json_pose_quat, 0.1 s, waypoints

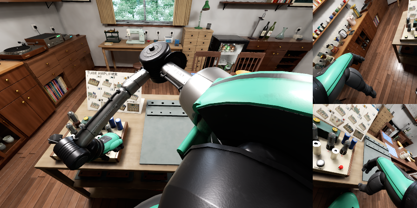R 353 -134 184, 0 2 -100, 33 -94 -1, 39, tips 15 20 124, 24 73 125, 7 74 126, -10 41 66, -22 39 59. L 311 414 494, 0 0 -100, -100 0 0, 96, tips 15 12 123, 21 -106 124, 4 -106 125, -13 -107 122, -28 -104 102. Base. Head -50 40. Camera 64 -65 660, 47 -58 -66, -77 -64 2
{"right": {"position": [0.353, -0.134, 0.184], "rotation": [0.008, -0.986, -0.169, -0.002], "gripper": 0.039, "thumb": [0.015, 0.020, 0.124], "index": [0.024, 0.073, 0.125], "middle": [0.007, 0.074, 0.126], "ring": [-0.010, 0.041, 0.066], "little": [-0.022, 0.039, 0.059]}, "left": {"position": [0.311, 0.414, 0.494], "rotation": [0.000, -0.707, 0.708, 0.000], "gripper": 0.096, "thumb": [0.015, 0.012, 0.123], "index": [0.021, -0.106, 0.124], "middle": [0.004, -0.106, 0.125], "ring": [-0.013, -0.107, 0.122], "little": [-0.028, -0.104, 0.102]}, "base": [0.000, 0.000, 0.000], "head": [-0.876, 0.706]}

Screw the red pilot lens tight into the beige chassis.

{"done": true}
